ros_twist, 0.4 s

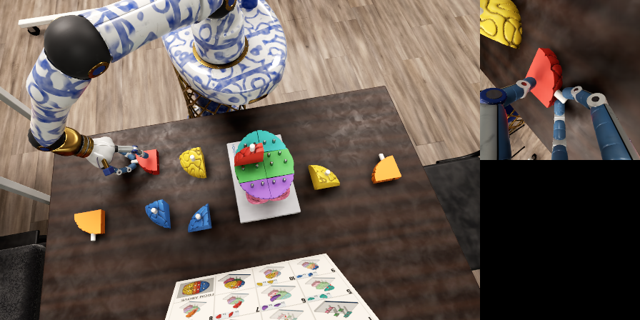R 177 -378 767, 13 48 -87, -23 -83 -50, 36, tips 0 -50 146, 12 6 147, -13 6 147. Base. Camera 635 -189 1566, -36 14 -92, 43 90 -3

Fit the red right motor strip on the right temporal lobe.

twist: {linear: {x: 0.011, y: 0.037, z: 0.087}, angular: {x: 0.00, y: 0.00, z: 0.00}}
gripper: {position: 0.021}
thumb: {thumb_x: 0.000, thumb_y: 0.000, thumb_z: 0.000}
index: {index_x: 0.000, index_y: 0.000, index_z: 0.000}
middle: {middle_x: 0.000, middle_y: 0.000, middle_z: 0.000}
cmd_vel: {linear: {x: 0.000, y: 0.000}, angular: {z: 0.000}}
